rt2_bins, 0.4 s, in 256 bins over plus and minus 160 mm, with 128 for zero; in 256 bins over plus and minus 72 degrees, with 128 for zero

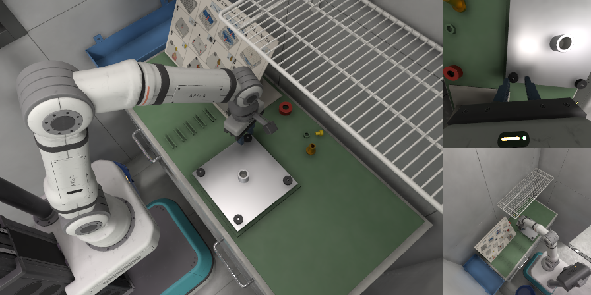R 522 -86 81, 0 0 -100, -98 -20 0, 32. Base. Camera 262 -434 868, 21 41 -89, 80 -60 -9

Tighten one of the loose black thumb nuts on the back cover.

0 134 128 111 127 128 180 180 128 128 128
